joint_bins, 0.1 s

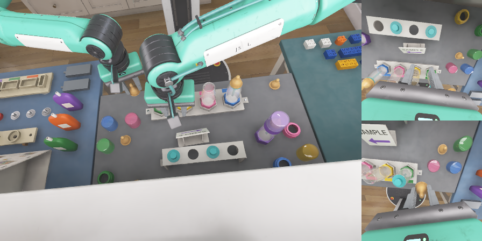R joints 55 49 -77 123 -116 91 -123, 440 -192 157, 0 0 -100, 26 -97 0, 29. L joints 82 9 -99 87 82 -79 74, 557 -62 188, 0 -1 -100, -9 -100 1, 38. Torso joints 686. Base. Camera 792 -22 672, -39 -5 -92, 9 99 -9

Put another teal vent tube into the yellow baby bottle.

131 118 128 126 130 133 134 65 126 120 130 105 129 128 106 88 128 128 128 128
